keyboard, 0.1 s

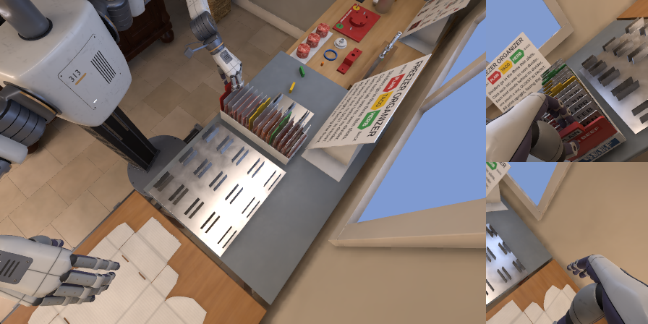R -285 441 -20, 0 100 0, 93 0 -37, 96, tips 15 -12 123, 21 106 124, 4 106 125, -13 107 122, -28 104 102. L -46 732 601, 7 100 -6, -76 9 65, 28, tips 15 -25 125, 24 -68 125, 6 -68 125, -10 -41 65, -22 -40 58. Base. Camera 906, 1 94 35, 100 -1 0

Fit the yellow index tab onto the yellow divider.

L> r10 x1
